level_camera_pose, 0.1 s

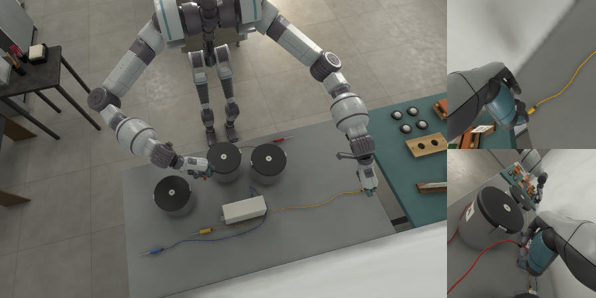R -146 1144 400, 19 95 -25, 98 -17 9, 0, tips 24 45 133, 27 72 135, 9 56 78. L 627 1209 368, 33 94 3, -20 4 98, 11, tips 24 -36 133, 26 -81 135, 9 -54 93. Base. Camera 1305, -4 90 43, 100 5 0
R463786350519595475598483509000t500500500i500500500m500500500 L657802342533594503480504598011t500500500i500500500m500500500 B500500500

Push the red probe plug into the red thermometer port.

R476790345522595476597482516000t502511495i502489494 L664807342533594503476505597011t501500500m500500499
